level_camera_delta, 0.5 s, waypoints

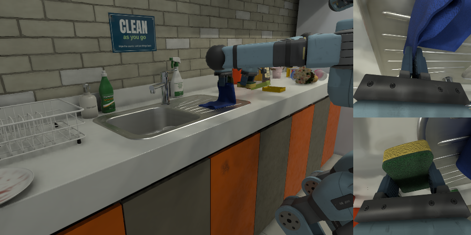R 414 205 1377, -20 98 8, -76 -10 -65, 55. L 260 196 1318, -1 100 -2, -78 -2 -63, 5. Camera 1228, -1 28 96, 100 4 0

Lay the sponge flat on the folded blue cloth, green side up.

R500500500500500500499 L435527454500500500495
